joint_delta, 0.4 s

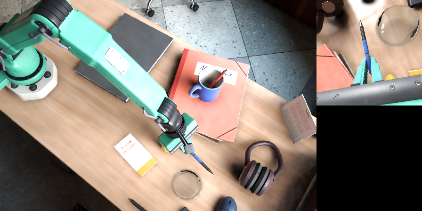R joints -10 40 93 24 -159, 588 101 759, 39 7 -92, -17 -97 -15, 10. Camera 696 -205 1724, -25 35 -90, 80 60 1

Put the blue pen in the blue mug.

R445398553464964490
